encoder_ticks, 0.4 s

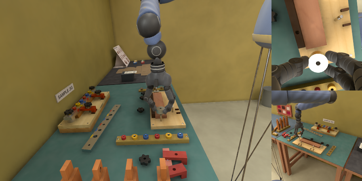R joints 86 23 -115 118 -69 -15 12, 550 -44 89, -1 -2 -100, -99 15 1, 28, tips 0 -25 176, 15 26 178, -15 25 178. Torso joints 876. Camera 511 585 426, 21 -91 -36, -98 -19 -9
3030,2315,739,3394,1263,1882,2182,28,0,-25,176,15,26,178,-15,25,178,876

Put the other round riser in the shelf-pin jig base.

3021,2313,735,3386,1268,1874,2176,13,0,-13,173,15,15,176,-15,16,175,876
